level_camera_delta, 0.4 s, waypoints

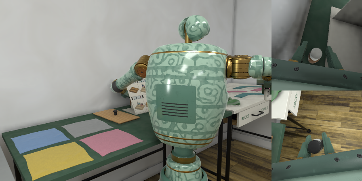R 805 276 1325, 30 83 46, 84 0 -54, 27. L -35 400 1830, 61 64 47, 61 0 -79, 49. Base. Camera 466, -1 18 98, 100 3 0

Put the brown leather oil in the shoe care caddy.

R499500500499500500495 L500500500500500500497 B500500500
